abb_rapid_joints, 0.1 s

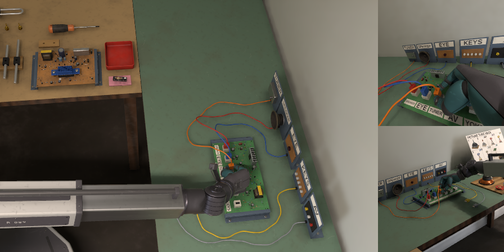R joints 20 78 257 56 -47 -13, 878 -137 52, 23 70 -67, 95 -32 -2, 0, tips 15 34 121, 17 60 122, 7 33 71, -8 29 64, -17 31 57. Torso joints 552. Base. Camera 333 -633 1396, 31 44 -84, 88 -48 7
MoveAbsJ [20.5,77.8,257.0,55.6,-47.3,-12.8], vmax, fine, tool0;
g_MoveTo 0.0;
Set_thumb [15.0,34.3,120.7];
Set_index [17.3,60.3,122.0];
Set_middle [6.6,32.6,70.6];
Set_ring [-7.7,29.2,64.3];
Set_little [-16.9,31.5,56.8];
Set_torso [551.8];
Set_base [0.0,0.0,0.0];

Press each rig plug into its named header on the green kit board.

MoveAbsJ [20.3,77.1,257.2,55.4,-47.1,-12.7], vmax, fine, tool0;
g_MoveTo 0.4;
Set_thumb [18.2,68.9,101.6];
Set_index [22.7,23.3,103.1];
Set_middle [6.6,32.6,69.6];
Set_ring [-8.0,29.4,63.0];
Set_little [-16.5,31.0,58.0];
Set_base [0.1,0.1,0.0];
